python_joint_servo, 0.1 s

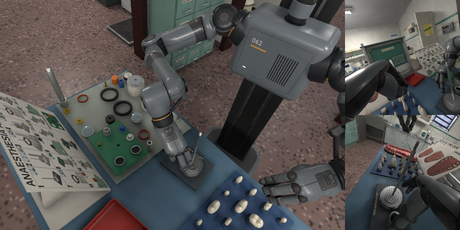R joints 40 51 -36 114 82 -72 0, 519 -69 83, -22 10 -97, 50 87 -3, 95, tips 16 -12 122, 29 105 123, 6 94 125, -13 40 66. L joints 11 42 7 135 66 -67 22, 529 177 235, 23 -53 -82, -84 32 -44, 0, tips 16 -38 124, 24 -49 124, 6 -50 124, -13 -51 121. Torso joints 615. Base. Camera 849 101 723, -53 -35 -77, -62 78 7
right.servo_j([0.705, 0.889, -0.630, 1.988, 1.439, -1.252, 0.007])
right.gripper.move(0.095)
right.move_thumb(0.016, -0.012, 0.122)
right.move_index(0.029, 0.105, 0.123)
right.move_middle(0.006, 0.094, 0.125)
right.move_ring(-0.013, 0.040, 0.066)
left.servo_j([0.188, 0.742, 0.123, 2.364, 1.147, -1.173, 0.383])
left.gripper.move(0.000)
left.move_thumb(0.016, -0.038, 0.124)
left.move_index(0.024, -0.049, 0.124)
left.move_middle(0.006, -0.050, 0.124)
left.move_ring(-0.013, -0.051, 0.121)
torso.move(0.615)
base.move(0.000, 0.000, 0.000)

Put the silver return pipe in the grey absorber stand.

right.gripper.move(0.096)
right.move_thumb(0.017, -0.013, 0.122)
right.move_index(0.029, 0.106, 0.123)
right.move_middle(0.006, 0.107, 0.125)
left.move_thumb(0.016, -0.041, 0.123)
left.move_index(0.024, -0.051, 0.124)
left.move_middle(0.006, -0.050, 0.123)
left.move_ring(-0.013, -0.052, 0.121)
